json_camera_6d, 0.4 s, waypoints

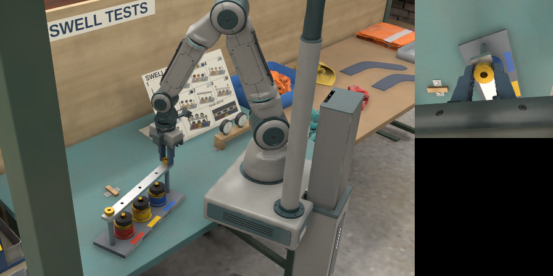R -134 70 1739, -2 85 53, 73 37 -57, 27. Base. Camera 1967, 2 -85 -53
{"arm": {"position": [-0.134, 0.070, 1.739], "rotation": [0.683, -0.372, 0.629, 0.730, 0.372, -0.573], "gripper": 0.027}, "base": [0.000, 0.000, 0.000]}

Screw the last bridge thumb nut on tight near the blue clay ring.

{"arm": {"position": [-0.134, 0.071, 1.739], "rotation": [0.998, 0.050, -0.041, -0.062, 0.523, -0.850], "gripper": 0.037}, "base": [0.000, 0.000, 0.000]}
